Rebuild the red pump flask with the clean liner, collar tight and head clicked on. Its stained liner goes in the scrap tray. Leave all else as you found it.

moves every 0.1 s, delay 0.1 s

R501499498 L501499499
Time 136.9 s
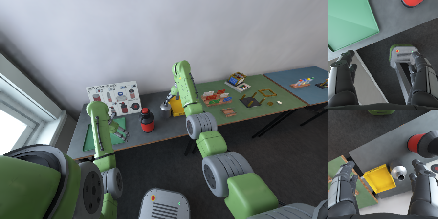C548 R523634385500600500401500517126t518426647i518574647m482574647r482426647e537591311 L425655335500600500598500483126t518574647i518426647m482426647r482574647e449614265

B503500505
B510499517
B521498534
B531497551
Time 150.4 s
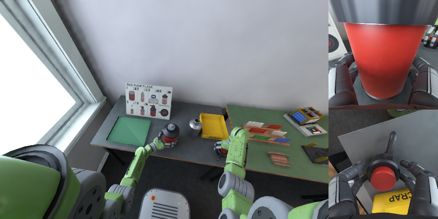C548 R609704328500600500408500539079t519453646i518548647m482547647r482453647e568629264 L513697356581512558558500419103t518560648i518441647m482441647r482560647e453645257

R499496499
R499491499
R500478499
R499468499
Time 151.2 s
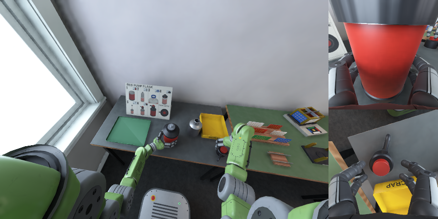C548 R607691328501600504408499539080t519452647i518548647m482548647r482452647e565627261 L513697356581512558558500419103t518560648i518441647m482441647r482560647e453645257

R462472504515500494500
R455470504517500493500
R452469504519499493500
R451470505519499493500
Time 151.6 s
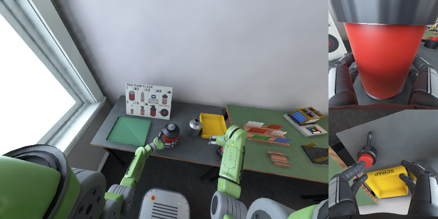C548 R591679331511596525408500539080t519452647i518548647m482548647r482452647e555629247 L513697356581512558558500419103t518561648i518441647m482442647r482560647e453645257

R451471506520500493500e486502457
R450472506520500493500e493500459
R449473505520499493500
R449474506519499493500
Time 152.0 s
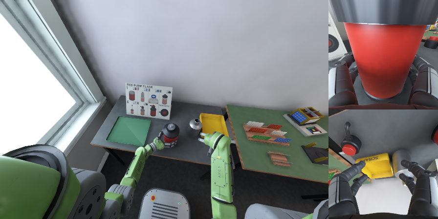C548 R572667334521584550408500539080t519452647i518548647m482548647r482452647e549630230 L513697356581512558558500419103t518561648i518441647m482442647r482560647e453645257

R449475506520499493500
R449477506520499493500
R448479506519500492500
R447480507519500492500
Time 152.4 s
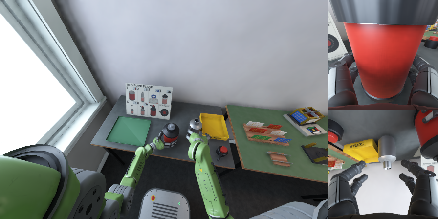C548 R552656338529565570408500538080t519452647i518548647m482548647r482452647e554632221 L513697356581512558558500419103t518560648i518441647m482441647r482560647e453645257

R446482507520499493500
R446485508520499493500
R445489508519499493500
R446494507519500492500
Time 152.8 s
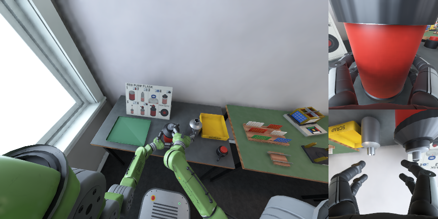C548 R527648342535537586408500538080t519452647i518548647m482548647r482452647e555636231 L513697356581512558558500419103t518561648i518441647m482442647r482560647e453645257

R452503506517500493500
R460510505515499494500
R473513503511499496500
R485512501507499497500
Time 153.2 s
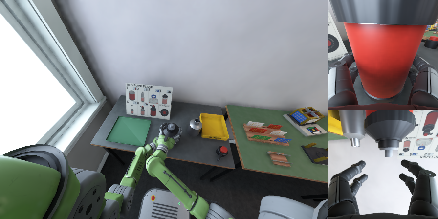C548 R511650344538517591408500538080t519452647i518548647m482548647r482452647e549639238 L513697356581512558558500419103t518561648i518441647m482442647r482560647e454645257

R495507499
hold
R501500499
hold
